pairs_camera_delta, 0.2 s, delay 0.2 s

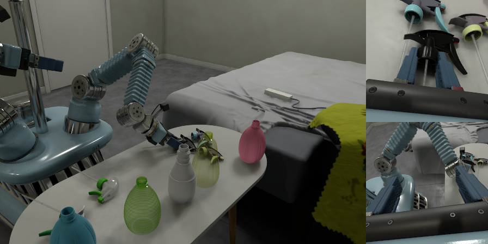R -361 -156 738, 45 -2 89, 87 25 -43, 94. L -22 80 1066, 68 46 56, 38 43 -82, 33. Camera 571, 4 -89 -45

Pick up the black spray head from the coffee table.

R: position x=+0 y=+0 z=+0 rotation rx=-0.1 ry=+0.0 rz=+0.0 | L: position x=+0 y=-26 z=-14 rotation rx=-0.1 ry=+0.0 rz=+0.0 grip=-32
